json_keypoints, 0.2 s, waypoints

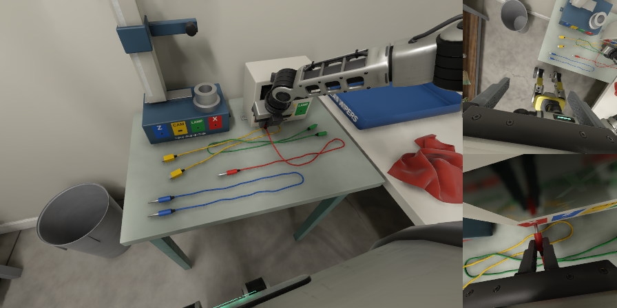R 545 -282 53, 37 -3 -93, -9 -100 0, 12. L 357 189 607, 0 0 -100, 0 -100 0, 110. Base. Head -18 52. Camera 111 -23 515, 59 -19 -79, -31 -95 0
{"right": {"points": [500.3, -278.6, 164.3, 546.1, -266.1, 52.9, 543.4, -298.4, 52.9]}, "left": {"points": [356.7, 188.9, 726.6, 356.9, 123.8, 606.7, 356.7, 253.8, 606.5]}, "base": [0.0, 0.0, 0.000], "head": [-0.313, 0.907]}

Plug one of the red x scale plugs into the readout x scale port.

{"right": {"points": [513.5, -279.8, 163.9, 559.8, -273.6, 52.9, 558.1, -293.8, 52.9]}, "left": {"points": [357.1, 188.7, 726.7, 357.3, 123.6, 606.7, 357.1, 253.6, 606.6]}, "base": [-0.1, 0.0, 0.000], "head": [-0.311, 0.904]}
